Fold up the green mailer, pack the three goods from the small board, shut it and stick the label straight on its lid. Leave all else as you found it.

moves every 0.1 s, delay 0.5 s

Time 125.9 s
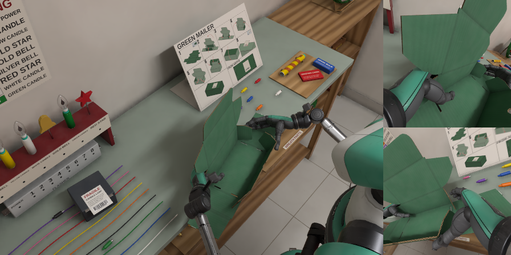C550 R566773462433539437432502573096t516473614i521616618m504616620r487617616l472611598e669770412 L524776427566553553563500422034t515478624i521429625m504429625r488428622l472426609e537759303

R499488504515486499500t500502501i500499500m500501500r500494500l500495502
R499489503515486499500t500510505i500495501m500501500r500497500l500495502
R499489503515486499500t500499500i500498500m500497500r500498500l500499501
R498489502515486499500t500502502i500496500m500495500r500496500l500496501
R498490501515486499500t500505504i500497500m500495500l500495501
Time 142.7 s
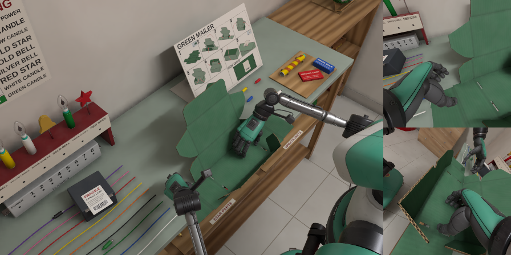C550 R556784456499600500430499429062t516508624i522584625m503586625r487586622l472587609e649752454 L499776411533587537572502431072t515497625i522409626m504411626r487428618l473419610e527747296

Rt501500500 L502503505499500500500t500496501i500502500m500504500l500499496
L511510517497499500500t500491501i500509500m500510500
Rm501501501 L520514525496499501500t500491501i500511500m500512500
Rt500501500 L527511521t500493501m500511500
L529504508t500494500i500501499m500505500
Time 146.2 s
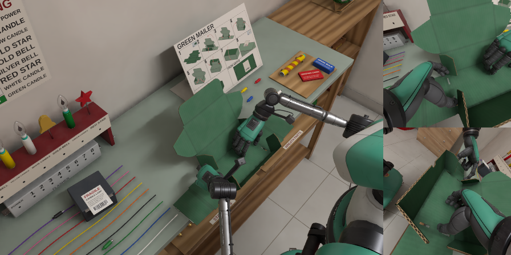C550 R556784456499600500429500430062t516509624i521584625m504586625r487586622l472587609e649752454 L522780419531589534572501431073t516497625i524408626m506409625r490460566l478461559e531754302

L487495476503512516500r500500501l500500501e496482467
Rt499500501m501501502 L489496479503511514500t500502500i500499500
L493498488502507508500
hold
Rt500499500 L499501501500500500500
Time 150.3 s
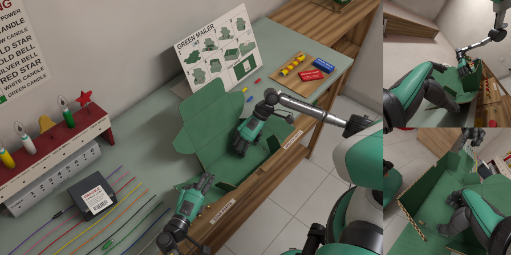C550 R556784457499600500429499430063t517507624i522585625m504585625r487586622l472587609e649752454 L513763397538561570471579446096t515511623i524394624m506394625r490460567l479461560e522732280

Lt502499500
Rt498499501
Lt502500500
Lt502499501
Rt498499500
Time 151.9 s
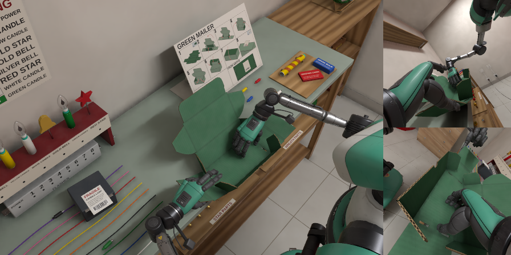C550 R556784456499600500429499430063t516508625i521585625m504586625r487586622l472587609e649752454 L516761398555560559459580456096t516509623i524394624m506394625r490460567l479461560e518732294

hold
Lt500499500
hold
Ri500499501
hold
Rt496500499
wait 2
Rt498501500
hold
Ri500499500
hold
Rm502502502
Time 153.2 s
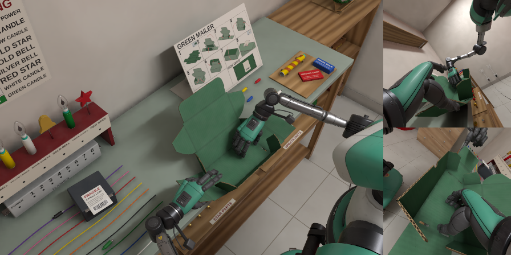C550 R556784456499600500429499430063t514508624i521586625m504586625r487586622l472587609e649752454 L516761398554560559459580456096t516508623i524394624m506394625r490460567l479461560e518732294

hold
Rt499501501
hold
Rt499502501
Ri500499500m501502501
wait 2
Rt500501500
hold
Rt500501499
hold
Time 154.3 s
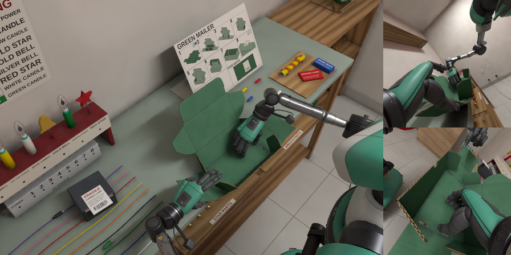C550 R556784456499600500429500430062t514508625i521586625m504586625r487586622l472587609e649752454 L516761398554560559459580456096t516508623i524394624m506394625r490460567l479461560e518732294

hold
Rt500502500
Ri500498500m501501502
hold
hold
Rt501502500
hold
Rm500501502
Rt501503501
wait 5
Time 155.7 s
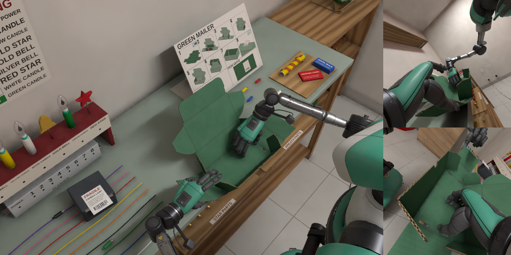C550 R556784456499600500429499429063t514508624i521585625m504585625r487586622l472587609e649752454 L516761398554560559459580456096t516508623i524394624m506394625r490460567l479461560e518732294

hold
Rt502503500
hold
Ri500500501
hold
Rm501501501
Rt502503500
Ri500500499
hold
Ri500500499
hold
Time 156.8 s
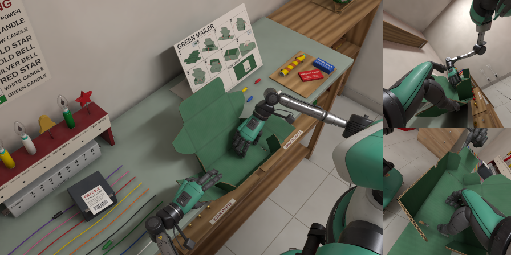C550 R556784456499600500429499429062t515508624i521585626m504586626r487586622l472587609e649752454 L516761398554560559459580456096t516508623i524394624m506394625r490460567l479461560e518732294

hold
hold
Rt503503500
Ri500500501m501500502
hold
hold
Ri500501500
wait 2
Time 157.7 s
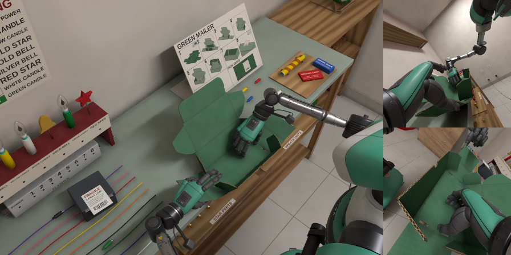C550 R556784456499600500429500429062t515508624i521585625m504586625r487586622l472587609e649752454 L516761398554560559459580456096t516508623i524394624m506394625r490460567l479461560e518732294

hold
Rt502503501
Rm500499501
Ri499501500
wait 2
L499496506500503501500
L498490512501507502500
L498484518501508502500
Ri500502500 L499483520501507502500
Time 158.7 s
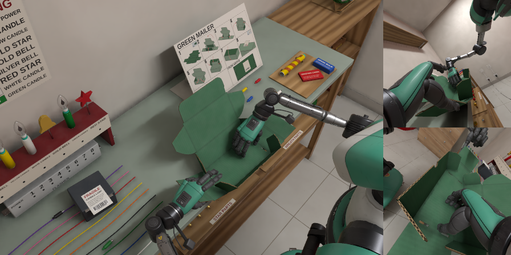C550 R556784456499600500429500429062t515508625i521585625m504586625r487586622l472587609e649752454 L516761398554560559459580456096t516508623i524394624m506394625r490460567l479461560e518732294

L501482521501505501500
Rm501499501 L502482522
Rt502502499 L505483523500501500500
L509484524
L513486523
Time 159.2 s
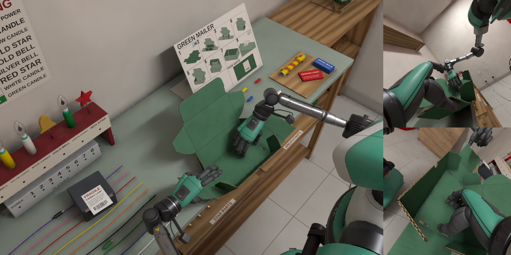C550 R556784456499600500429500429062t515509625i521585625m504586625r487586622l472587609e649752454 L516758402558560555455580460096t516508623i524394624m506394625r490460567l479461560e517731300

Ri500502500 L515487522
L517489521
Rt502502501 L518490520
Rm501499502 L518492519t499500500
L517495518
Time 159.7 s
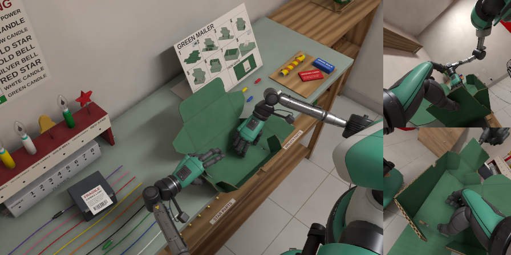C550 R556784456499600500429499429062t515509624i521585625m504586625r487586622l472587609e649752454 L518749412560560553452580463096t516508623i524394624m506394625r490460567l479461560e516727311

L516498518
L516500518t499499500
Rt501502500i501501500 L515503517
L515508517
Ri501500500 L514513515
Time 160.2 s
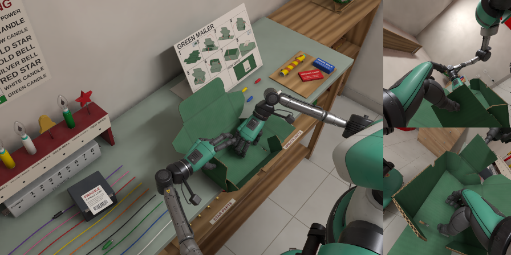C550 R556784456499600500429499429062t515508624i521585625m504586625r487586622l472587609e649752454 L528743423559561553452579463096t516509623i524394624m506394625r490460567l479461560e516726316

Ri500499501 L512517514
Ri500499500 L509520511t500499500
Ri499498500 L508522509
L505518507
L502510504
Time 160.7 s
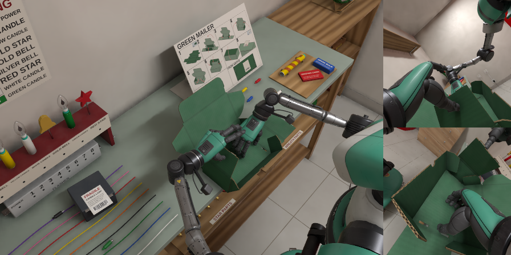C550 R556784456499600500429499429063t515508624i521587625m504585625r487586622l472587609e649752454 L535743430559561553452579463096t515509623i524394624m506394625r490460567l479461560e518727321

Lt501502500
hold
Ri500499500 Lt501502500
Rt500503501
Rm501500501 Lt502502500
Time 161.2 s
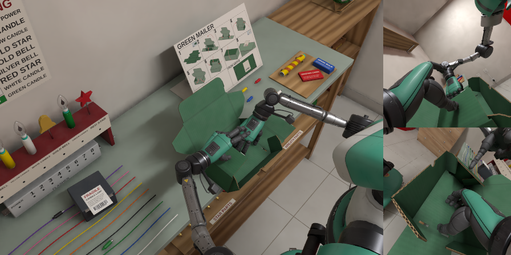C550 R556784456499600500429499429062t515508624i521586625m504585625r487586622l472587609e649752454 L540752435559561553452579463096t515505623i524394624m506394625r490460567l479461560e521731325

Ri500499500
hold
Lt502503499
hold
Rt500502500
Lt502503500
Rt500502499 Lt503503500
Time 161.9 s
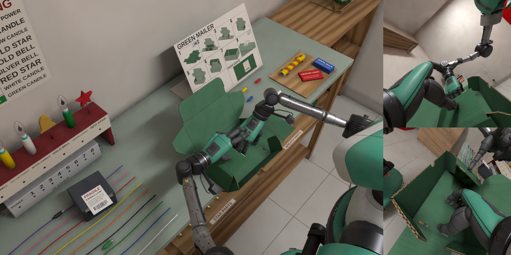C550 R556784456499600500429500429062t515509625i521585625m504585625r487586622l472587609e649752454 L540752435559561553452579463095t515504624i524394624m506394625r490460567l479461560e521731326

hold
hold
Rt500502500
hold
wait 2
Lt502504499
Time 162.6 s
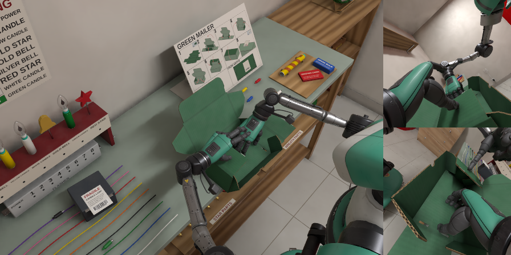C550 R556784456499600500429499429062t515508624i521585625m504586625r487586622l472587609e649752454 L540752435559561553452579463096t516505624i524394624m506394625r490460567l479461560e521731326

hold
hold
Lt502503499
hold
Rt500502501
Ri500500501
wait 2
Ri501500500 Lt501503500
hold
Rt500501500
Rm500499501 Lt501503499
hold
Ri500500499
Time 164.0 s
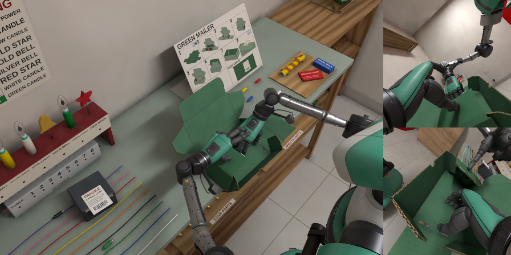C550 R556784456499600500429499429062t515509625i521585626m504586626r487586622l472587609e649752454 L540752435559561553452579463096t517506623i524394624m506394625r490460567l479461560e521731326

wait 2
Rt500501499
Lt501502499
Ri500500501
hold
Lt500502500
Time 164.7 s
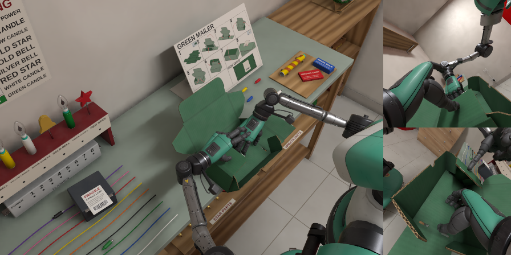C550 R556784456499600500429500429062t515508625i521585625m504585625r487586622l472587609e649752454 L540752435559561553452579463096t516506623i524394624m506394625r490460567l479461560e521731326

Rt500502501
hold
Rm501500501
hold
hold
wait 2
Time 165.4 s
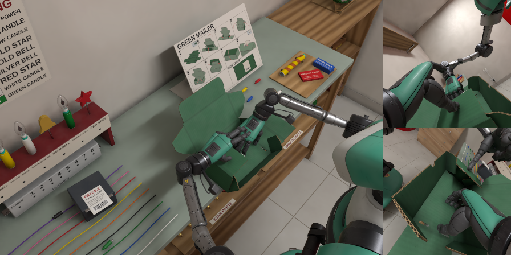C550 R556784456499600499429499429062t515508624i521585625m504585625r487586622l472587609e649752454 L540752435559561553452579463096t516506623i524394624m506394625r490460567l479461560e521731326

Ri500501500 Lt500503499
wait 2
Rm502499501
L496497498t499489502i500505501m500505500
L489490493499500500500t499484502i500511501m500511500
Rt500501500 L483485487499500501500t499484501i500512501m500512500
L482484484499500502500i500512500m500512500
Ri499501500 L481488482498500503500i500511500m500512500
L480491480497500504500t500502500i500510500m500511500
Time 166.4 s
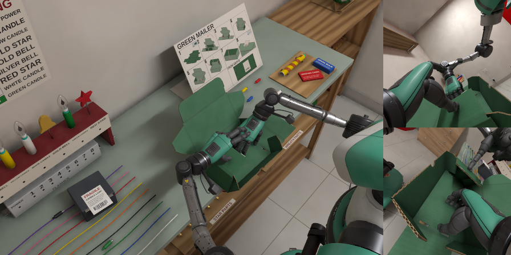C550 R556784456499600500429499429062t515509624i521585625m504586625r487586622l472587609e649752454 L540752435559561553452579463096t516506623i524394624m506394625r490460567l479461560e521731326

L479495479496500505500t500501500i500504500m500505500
L479497480496500507500t500502500
L481498481494500508500t501491500i500504500m500504500r500500498l500500499
L482496482492499510500t501480498i500510499m500509498r500500497l500500497
Rm501499502 L487492487490499512500t502472495i499514498m500513497r500500497l501500497e493472489
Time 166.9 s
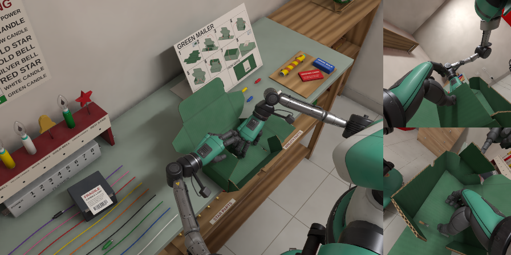C550 R556784456499600500429499429062t515509624i521585625m504586625r487586622l472587609e649752454 L532746427557564552449577461061t515489624i523413625m506412625r490460567l479461560e517727319

Rt500500501 L493484494488499513500t499506500i500498500m500498500r500500501l500500501
L504482505487499514500l500500502
Rt500501500 L514488516486499514500m500492502
Ri500499500m500500501 L522496524486499514500
L524501527486499514500
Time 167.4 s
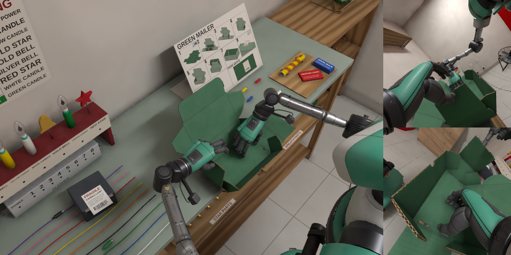C550 R556784456499600500429499429062t515508624i521585625m504585625r487586622l472587609e649752454 L522744416546576545439564453041t516478624i523422625m506421624r490460564l478461558e514720311

L522506525486497513500
L521511523486495513500
Ri501499500m500500501 L520520522486494512500
L519529521487494512500
Ri501498500m500501501 L515540517489494509500
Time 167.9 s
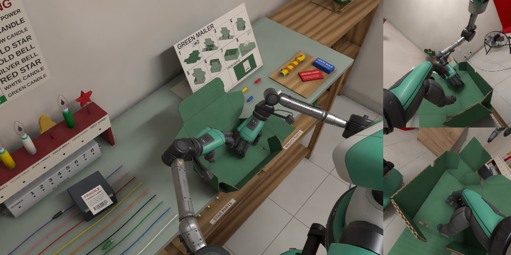C550 R556784456499600500429499429063t515508624i520586625m504585625r487586622l472587609e649752454 L527739422523594524427533440056t514489624i523418625m506418625r490460566l478461559e513701318

L509549511493496506500
L503555506
Rt501501500 L500556503
Ri501497500 L499554501
Rm500501502 L500551501
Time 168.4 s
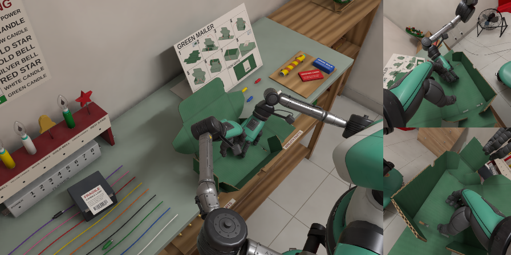C550 R556784456499600500429499429063t515508624i521586625m504585625r487586622l472587609e649752454 L536749430503600503429504430056t514489624i523418625m506417625r490460566l478461559e518693331

L500545501
L499535501
L499523501
hold
Lt500499500
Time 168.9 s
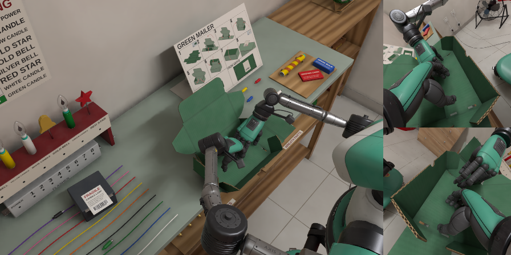C550 R556784456499600500429499429063t515508624i521586625m504585625r487586622l472587609e649752454 L537775432500600499431499428056t515489624i523418625m506417625r490460566l478461559e520702338

Rt502501501
Ri499499501 Li500498501
R502510501t502499501i499501501m501503502r500502500l500502500 Lm500498501
R503501502t503493500i499508500m501510501r500508500l500507498 Lt501498501
R503489503t503485500i499515500m502518501r500512500l500511496 Li500497501
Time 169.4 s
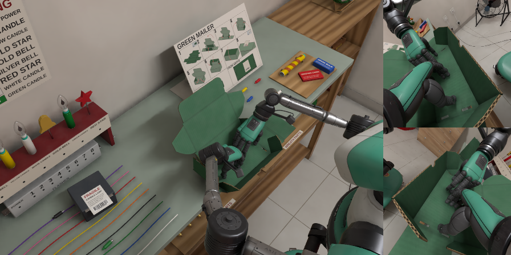C550 R556784456499600500429499429062t514508624i522584625m503585625r487586622l472587609e649752453 L538785432500600500431500428056t515490624i524419625m506419625r490460566l478461559e521709339

R503469504t500481498i500520498m502524499r500513500l500513494 Li499497500
R503452504t499482496i500518496m501527494r500517498l499514493 L499515499499500501500i499496500
R507448506498503500500t498483493i500516493m501523491r500517496l499515491 Lm499497501
R511453511496508502500t499484492i500513493m500516490r500517493l499515489e506490506 Lt500497500
R516467516494512503500t501483490i500516489m499508491r500515491l499515487 Li499496500
R519481519492515504500t499484488i500514489m499506491r500515489
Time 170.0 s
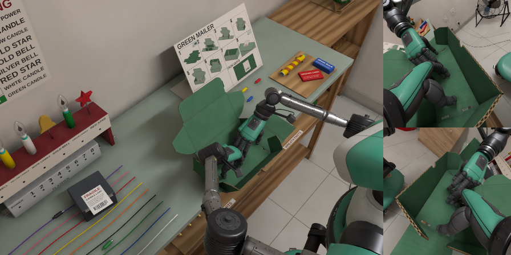C550 R557782456501600500429500429076t517502625i521592626m504594627r487593622l472594607e650751454 L538785433500600500431500428056t515490624i524419625m507419625r490460566l478461559e521709339

R519493520491517505500t499490491i500512490m499506492 Li499495500
R519499520491518505500t499495495r500508493l499504495
R518502519491517504500t500498497r500505496l499504495 Li499495501
R517504519491517503500
R514506518490517502500 Lt500497500m499497501
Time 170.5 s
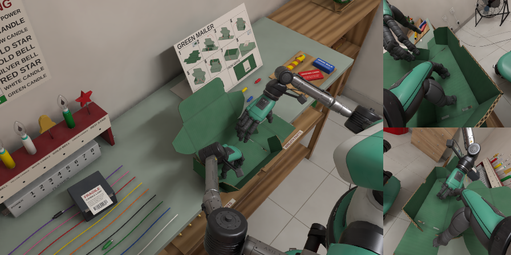C550 R562759460498600496423496436096t515475616i521617617m505624616r487618615l471616593e652746458 L538785433499600500431500428056t515489624i524419625m506418625r490460566l478461559e521709339

R513509518489516501500
R511511517487515501500
R509514517486515500500 Lm500497501
R506516516486514499500l499502498
R505517515485513498500
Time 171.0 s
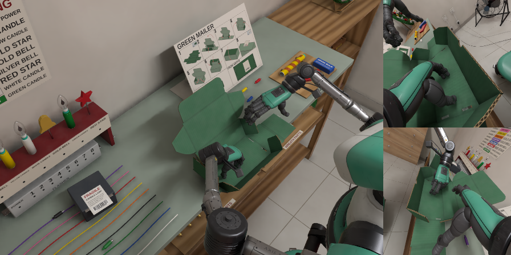C550 R573757469485597482408480467096t515464606i521629607m504630608r487631605l470623586e666751449 L538785432500600500431500428056t515489624i524418625m506418625r490460566l478461559e521709339

R504518514485513498500 Lt499497500
R503519514484512497500
R502520514484512497500 Lt499496501
R501521513484512497500
R502522513484512497500
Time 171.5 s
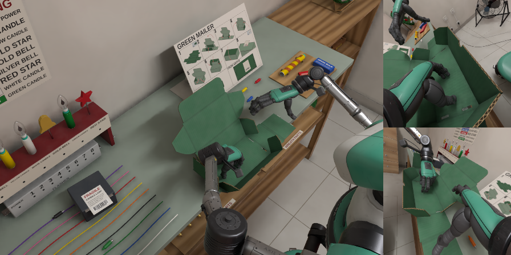C550 R578762475478592467403475495096t515464606i521629607m504630608r487631605l470624585e669755444 L537785432500600500431500428056t515489624i524418625m506417625r490460566l478461559e521709339

R502521513484511497500
R502521513484511497500 Lt499497500m501498501
R501520512485511498500
R500514508490508498500
R499506504496503499500
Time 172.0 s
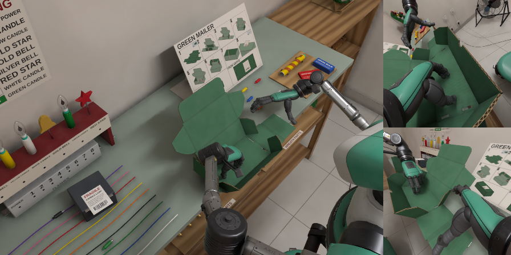C550 R579771481472581448404481522096t515464606i521629607m504630608r487631605l469625583e668758441 L537785432500600500431500428056t515489625i524418626m506417625r490460566l478461559e521709339

R499502502
Li499495500
hold
Lt499497499
hold
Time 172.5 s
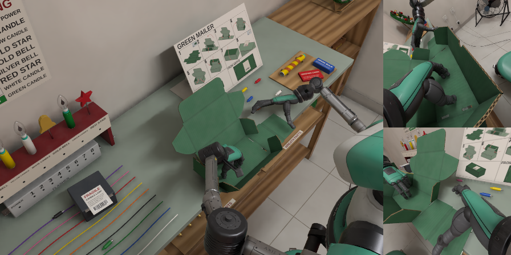C550 R580779485464566435410494543096t515464606i521629607m504630608r487631605l469625583e666760440 L537785433499600500431500428056t515489625i524418626m506418625r490460566l478461559e521709339

R498503503
R498503504 Li499496500
Lt498497500m500498501
hold
Lt498496500
hold
R497503501
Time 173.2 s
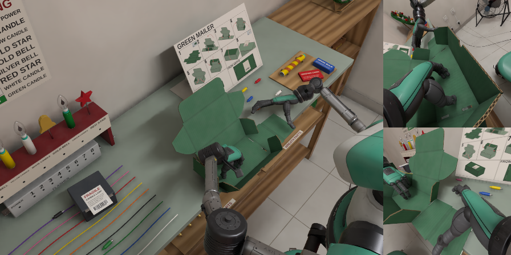C550 R580780485464567435410494543096t515464606i521629607m504630608r487631605l469625583e666759440 L537785433500600501431500428057t516489624i524417625m507417625r490460566l478461559e521709339

R486507494499501500500
R474511485497503501500 Lt498496501
R468512479497503501500
R470509479498502501500 Lm500498502
R474505481 Li499497500
R478503482
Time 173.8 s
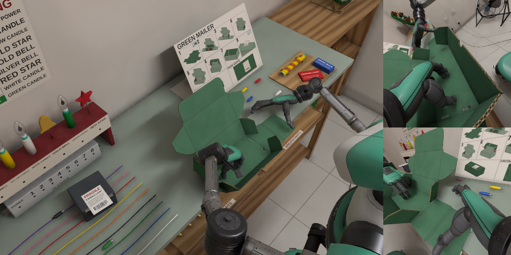C550 R580780485464567435410494543096t515464606i521629607m504630608r487631605l469625583e666759440 L537785433500600501431500428057t515489624i524417625m506417625r490460566l478461559e521709339

R487502482499501502500 Lt497495500
R496502482497502506500
R504503483496503508500 Li500498501
R508503484496503509500i501500500 Li501499501
R507502485496505509500
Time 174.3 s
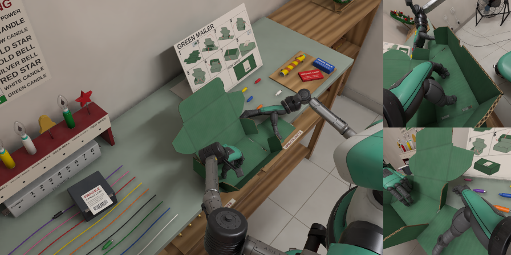C550 R566783475461564434411494546096t515464606i521629607m504630608r487631605l469625583e662764436 L538785433499600500431499428057t515489625i523417625m506418625r490460566l478461559e521709339

R503502487496508508500 L499515499
R499501489496510506500 Li501499500
R496501491497512505500i501498502 Lt497494499m499497501
R494501492497513505500i501497502
R493500493498512504500i502497502 Lm499496501
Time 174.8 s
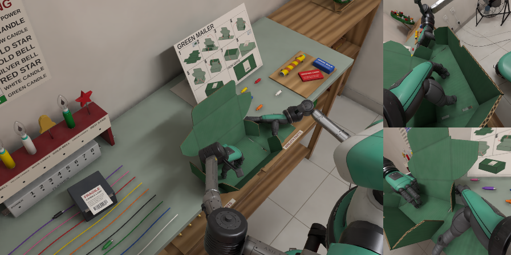C550 R566783466451556433415486550096t515464606i520631606m504630608r487631605l469625583e664768426 L538785433499600500431500427057t515489625i523417626m507418625r490460566l478461559e521709339

R495500496499508503500i502497502 Li501500500
hold
Rt504500500
Li501500500
Rt505500500 Lt498494500
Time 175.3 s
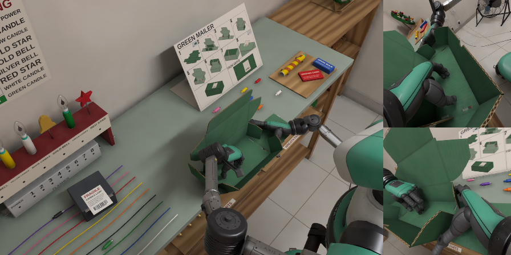C550 R564782460431546443430480569096t513464606i520630606m504630608r487631605l469625583e667772407 L537785433500600501431500427057t515489624i523417625m507418625r490460566l478461559e521709339

Rt505501501r500498501
R496500499498501499500t503505506i500500501m500495505r500494505l502496505
R496497499496502497500
R496494500495502495500m500495504r500495504 Li501501501
R497492501495501495500t506500500i500497502m500499500r500496503l501496504 Lm499496502
R497490502494500495500t508502501i500495503m500499499
R496490502494500496500 Lt498494501
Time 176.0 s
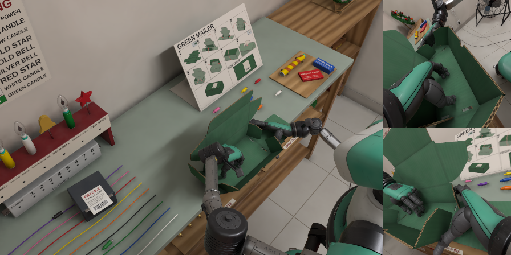C550 R565782460430545444432480570096t513463605i521630607m504630608r487631605l469625583e667772406 L538785433499600500431500427056t515489624i524417625m506418625r490460566l478461559e521709339

R496491503493500496500t505506504m500499501r500498501l500499501 Lm499496501
R497491503493499497500m500499501 Li501502500
R497493503495499497500
R496496503497499498500t503503502 Lm499496501
R496498503498500499500r500500501 Lt498495499
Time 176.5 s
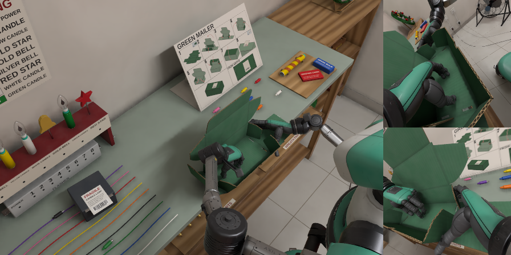C550 R565779460433545441431490571096t510465608i521629608m504625612r487623611l471619590e669771410 L537785433500600501431500427056t515488624i524417626m506418625r490460566l478461559e521709339

R497498503498500499500
R497499503498500499500 Lt499495499
R497499503498499500500i501499501
Lt499495500i501503500
R498499502
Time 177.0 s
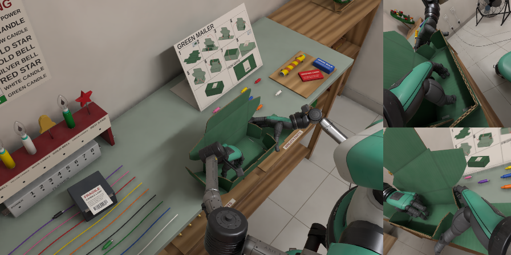C550 R565775461436542436429499570096t511469610i521626610m504624613r487621612l471618591e669770414 L537785433499600500431499427056t515488625i524417626m506417625r490460566l478461559e521709339

Rm500499501r500499500l500499501 Lm500497501
R498500502 Lt499495500
Rt502502502 Li501503500
R498501502499500500500t502503502
R498501502495500503500
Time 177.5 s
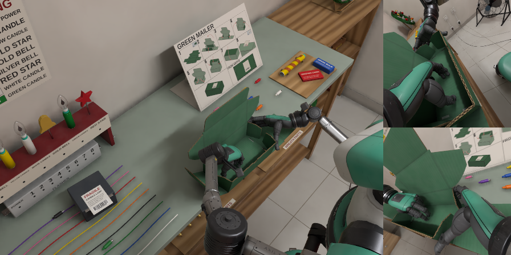C550 R564774461437540434428501569096t511469610i521626610m504624613r487622613l471618591e668770415 L537785433499600500431500427056t515488624i524417625m506417625r490460566l478461559e521709339

R498502502491500507500t502503502i501499501r500499501 Lt499495500i500504500
R498502502488500509500t504503503i500497502
R498502501488500509500
R498503501488500509500i499498501m500499501
R498503501489500508500t502503502i499498501r500498501l500499501
